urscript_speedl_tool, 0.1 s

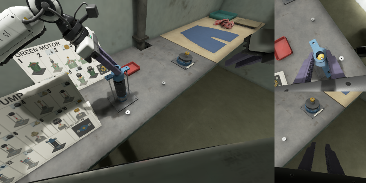R 386 246 331, 14 82 55, 97 1 -26, 28. L -94 286 349, 49 86 16, 31 0 -95, 35. Base. Camera 528, 0 79 61, 100 0 0

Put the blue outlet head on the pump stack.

speedl(in_tool([0.000, 0.000, 0.000, 0.00, 0.00, 0.00]), a=5) # right
rq_move(199) # right
speedl(in_tool([-0.017, 0.002, 0.027, 0.00, 0.00, 0.00]), a=5) # left
rq_move(205) # left
set_base([0.000, 0.000, 0.00])
